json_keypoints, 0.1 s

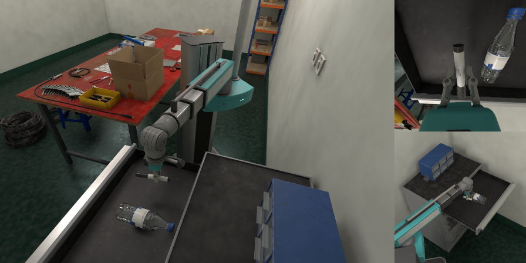R 430 -527 136, 0 0 -100, 80 -60 0, 16. Camera 925 -670 774, -66 41 -63, 48 87 6
{"arm": {"points": [430.0, -527.3, 255.6, 415.8, -516.1, 135.6, 444.4, -537.8, 135.6]}}

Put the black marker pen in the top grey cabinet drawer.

{"arm": {"points": [430.0, -527.3, 227.2, 417.8, -517.6, 107.2, 442.5, -536.4, 107.2]}}
